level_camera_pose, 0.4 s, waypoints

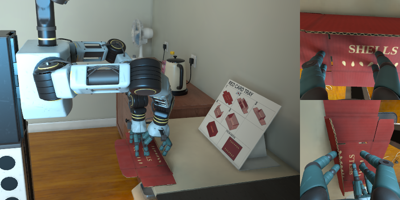R 33 596 1158, -13 98 14, -97 -10 -22, 52, tips 19 -38 131, 19 31 131, -19 31 131, -19 -34 131. L -37 643 1280, 0 100 0, 24 0 -97, 112, tips 19 66 131, 19 -66 131, -19 -68 130, -19 65 132. Base. Camera 658, 1 31 95, 100 -3 0
R508649540487598514403490478052t500500500i500500500m500500500r500500500 L491661570500600500524500403112t500500500i500500500m500500500r500500500 B500500500

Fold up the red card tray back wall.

R519645542484598514403487479040t500507500i500496499m500496499r500505499 L491663570500600502526502403101t501496501i500503502m500501500r500507497
